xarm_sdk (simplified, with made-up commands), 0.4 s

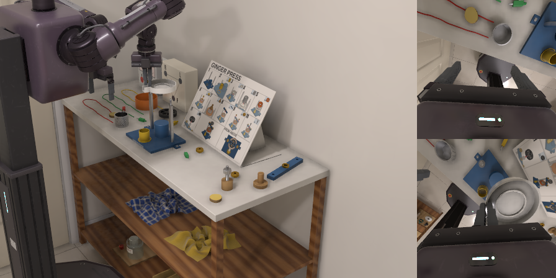R 441 8 238, 0 0 -100, 74 -68 0, 4. L 363 230 150, 0 0 -100, 17 -98 0, 110. Base. Camera -760 -1754 1040, 58 68 -44, 76 -65 0
right.set_servo_cartesian([440.8, 8.2, 238.4, 180.0, 0.3, 47.3])
right.set_gripper_position(28)
left.set_servo_cartesian([362.6, 230.1, 150.5, 179.9, 0.1, 10.1])
left.set_gripper_position(850)
base.move(0.0, 0.0, 0.0)

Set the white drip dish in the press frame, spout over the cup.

right.set_servo_cartesian([445.3, 27.0, 148.3, 180.1, 0.2, 53.9])
right.set_gripper_position(4)
left.set_servo_cartesian([363.1, 229.1, 150.6, 179.9, 0.1, 10.1])
